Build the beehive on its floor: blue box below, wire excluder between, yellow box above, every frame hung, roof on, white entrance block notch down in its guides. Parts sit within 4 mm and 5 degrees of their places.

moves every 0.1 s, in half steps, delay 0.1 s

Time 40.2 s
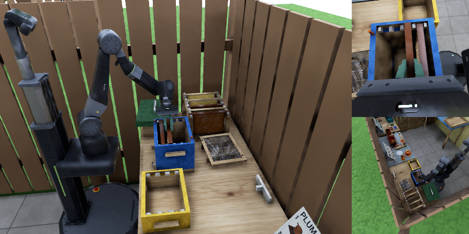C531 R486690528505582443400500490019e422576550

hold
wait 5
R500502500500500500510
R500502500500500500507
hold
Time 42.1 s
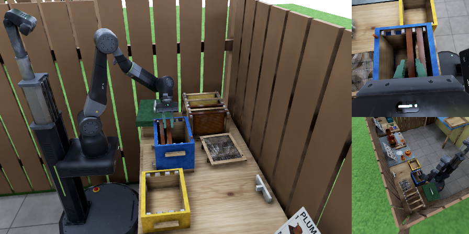C531 R486681528506582443401500490026e415573547

R537488552501468502500
R554496574501454502500
R563498587500446500506
R566500595502442499500
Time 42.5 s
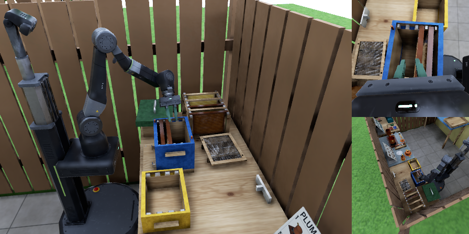C531 R496678541520582447407499463026e416574552

R567500596502442499500
R567502596502442499500
R567502596502440499500
R567502596502440499500
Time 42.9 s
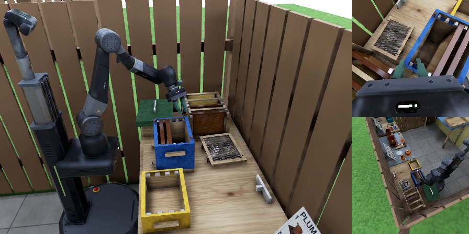C531 R510678562540583461432499427032e419576557

R566502599502440499500
R564504600502440499500
R564502600502442499500
R561506599502442499500
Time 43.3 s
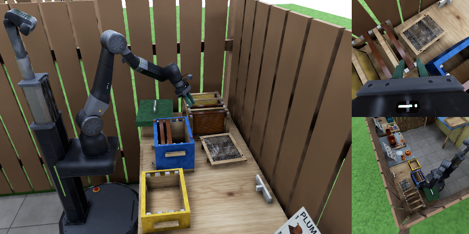C531 R524678584553583483470499405032e425580563

R557510594502444499500
R544518571502456499500
R529522547502472499500
R513516523502486499500
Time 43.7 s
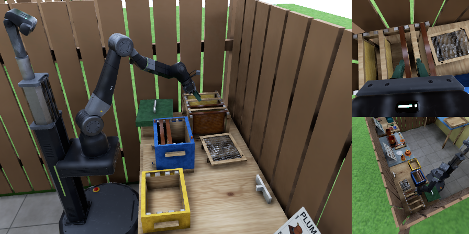C531 R535681602556583503506499400032e432586568

hold
hold
hold
hold
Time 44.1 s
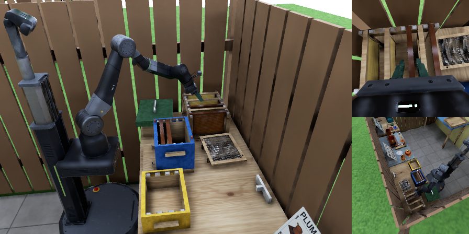C531 R536682604556583505510500400032e432586569

hold
hold
R497500497
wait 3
R513522501
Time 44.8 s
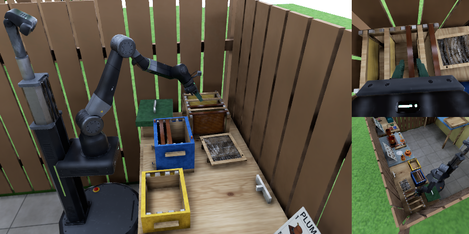C531 R536682604556583505509500400032e432586568

R527542503
R533552502
R533548502
R528542500
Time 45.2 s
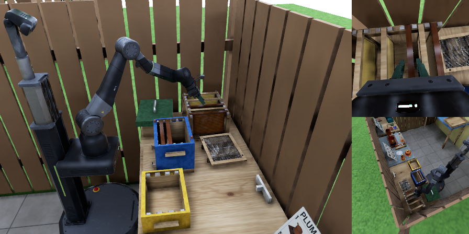C531 R542691604555583505509500400032e440592572

R520530501
R509516501
R502506499
hold
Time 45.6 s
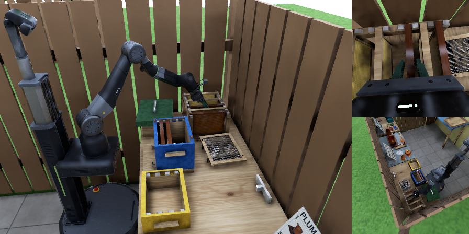C531 R546696605556583505509500400032e443595573

R497502499502500499468
hold
hold
R500500500
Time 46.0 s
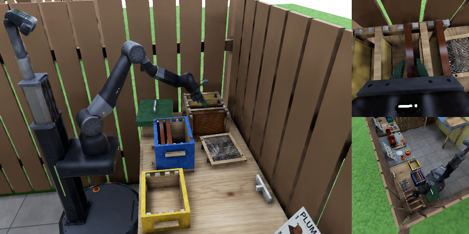C531 R545696605556583506509501400032e443595573

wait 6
R498498501
hold
hold
hold
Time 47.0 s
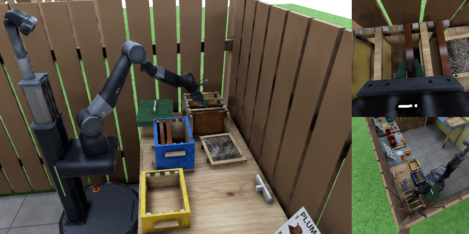C531 R546696605556583506509501400020e443595573

R498470501
R498436501
R497410499
R499400496
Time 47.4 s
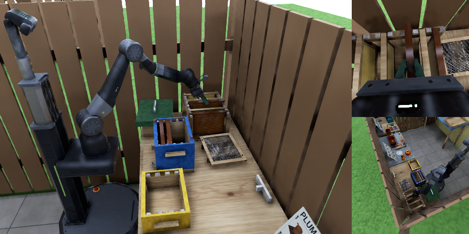C531 R545684605556583506510501400020e439591571

R499390498
R499390498
R496392495500502500500
R493396488500506500500
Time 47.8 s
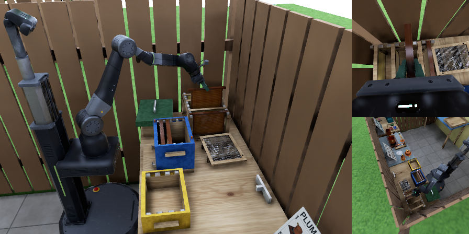C531 R545660605556583506509501400020e432585566

R482412470499516498500
R471434451499528498500
R464460441500534500500
R463482437500536500500
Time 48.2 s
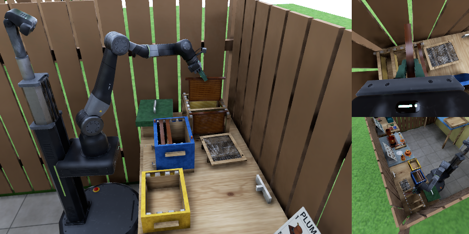C531 R540645595556583496491501400020e424580561

R462498435498536501500
R460500436498536501500
R460502436500536500500
R459502437500536500500
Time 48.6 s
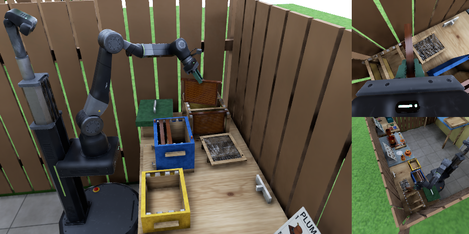C531 R532644581553583480464501407020e419576557

R459504438500536500500
R459502438500536500500
R459502437501536502500
R459502437501536502500
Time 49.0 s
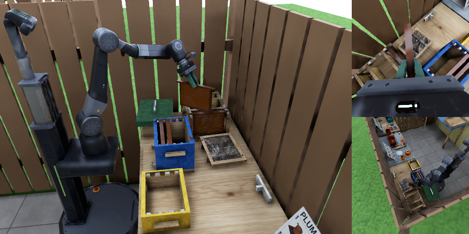C531 R523644567545583467440501420020e414574553

R459504438498536501500
R459502438498534501500
R459502438500536500500
R457502439500536500500
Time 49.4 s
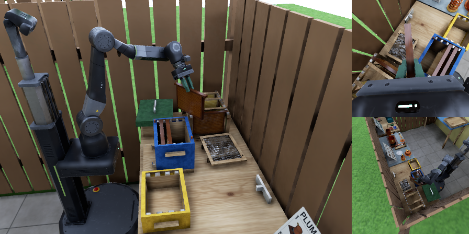C531 R514645554534583456421501439020e411572549

R458502441500536500500
R457504439500536500500
R457504439498536501500
R457504439498536501500
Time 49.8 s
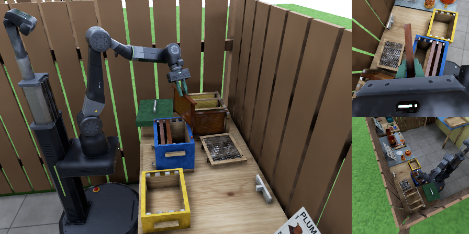C531 R505645540521583448407501463020e409571546

R459508443501534502500
R460512445501534502500
R466518457500526500500
R479520472500518500500
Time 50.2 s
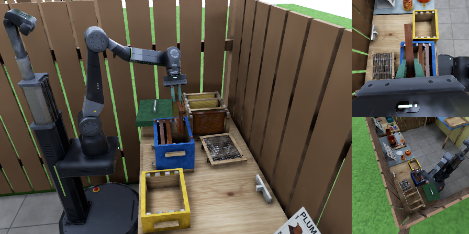C531 R497648529508583445401500486020e408570543

R488512485
hold
hold
R501502502
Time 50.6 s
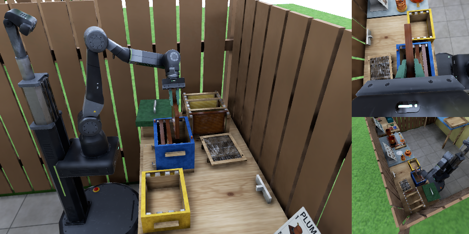C531 R496649527505583445400500490020e408570543

hold
hold
R500502500
hold
R500502500
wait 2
R500530500
R500560500497502499500
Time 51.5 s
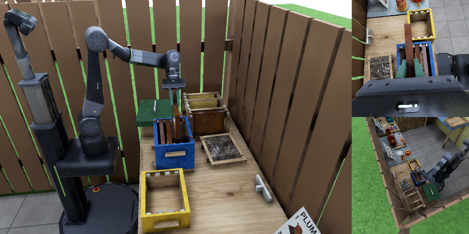C531 R496652527506583445401500490020e409571543

R497584499
R497598499500500500500
R497604499
R498602501
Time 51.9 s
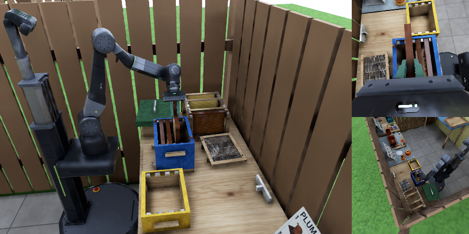C531 R496672527505583444400500491020e418574546

R498590501
R498576501
R500556500
R500538500
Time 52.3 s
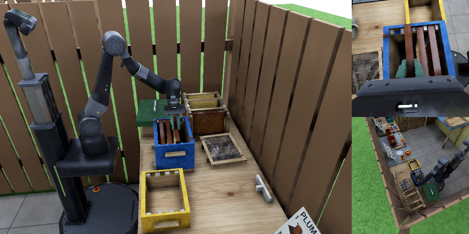C531 R496689527505583444400500491020e427578550

R497520499
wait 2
R500504500500500500510
R500504500500500500507
hold
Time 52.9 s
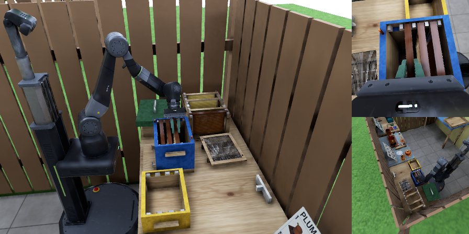C531 R496691527505582444400500491020e429579550

hold
hold
hold
hold
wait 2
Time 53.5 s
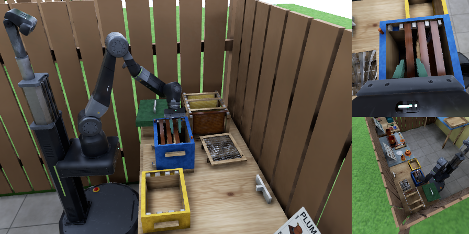C531 R496692527505583444400500491027e429579550

hold
hold
R497472499
R498446501
R498446501
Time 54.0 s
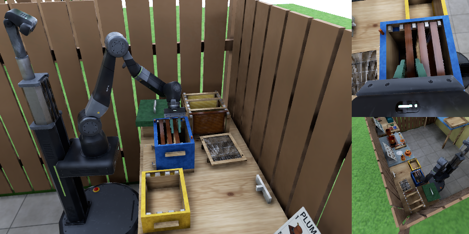C531 R496687527506583444400500491027e425577549

R504460505500496500500
R518476519500484500500
R531488535500470500500
R545494549501456502500
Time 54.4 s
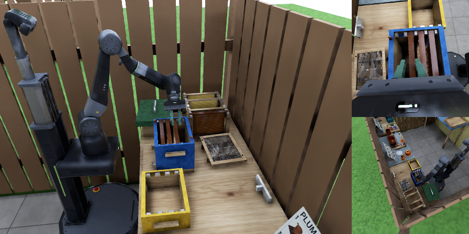C531 R498679530510583445402500482027e421576549

R553496561501446502500
R557500566500442500500
R558502568502442499506
R558500568503442501500
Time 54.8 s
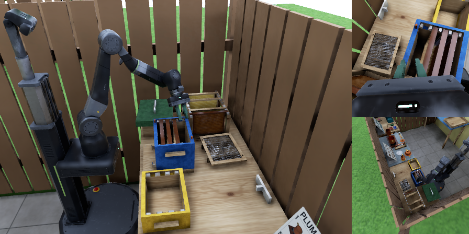C531 R510679543530583453417499445027e422576552

R557500570501440502500
R555502571502440499500
R555502571502442499500
R554502569503442501500
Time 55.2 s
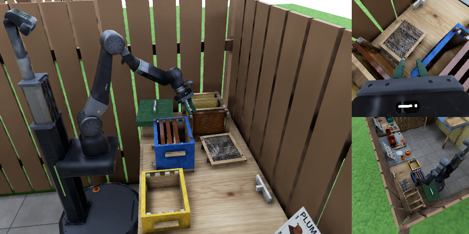C531 R522678559547584471449499414033e424578555

R552504570503442501500
R551508571502442499500
R549510567502444499500
R537516552502456499500
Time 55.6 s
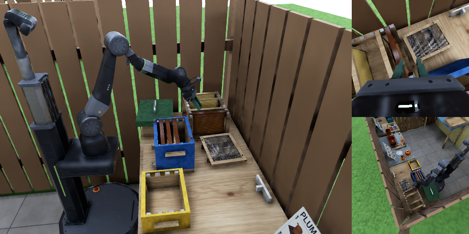C531 R534679575554584494490499400033e430581557

R524520534502472499500
R511516517500486500500
hold
hold
